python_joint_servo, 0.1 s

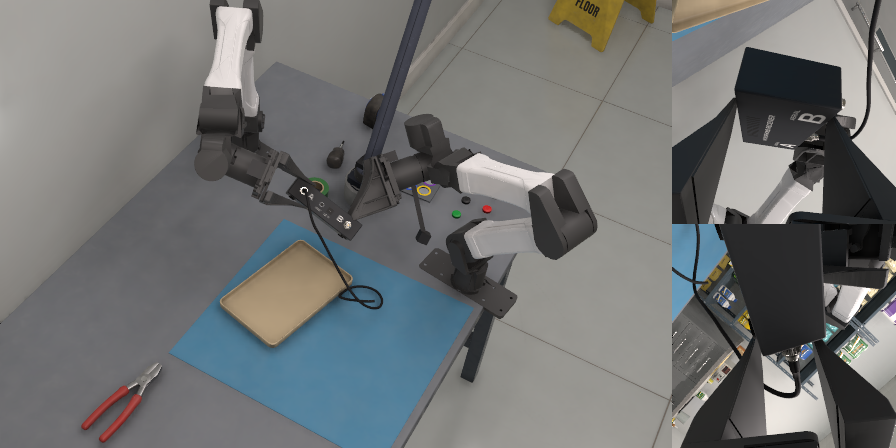R joints 35 7 99 41 19 -17, 254 27 213, -39 88 -28, -78 -16 60, 42. L joints 102 -44 158 7 155 -20, 181 94 145, 82 -54 -21, 50 47 73, 74. Camera 1170 733 1395, -56 -38 -74, -62 79 6
right.servo_j([0.613, 0.122, 1.724, 0.719, 0.338, -0.294])
right.gripper.move(0.042)
left.servo_j([1.776, -0.766, 2.758, 0.114, 2.710, -0.344])
left.gripper.move(0.074)

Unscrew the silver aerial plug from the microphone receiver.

right.servo_j([0.678, -0.064, 1.808, 0.660, 0.671, -0.118])
left.gripper.move(0.069)
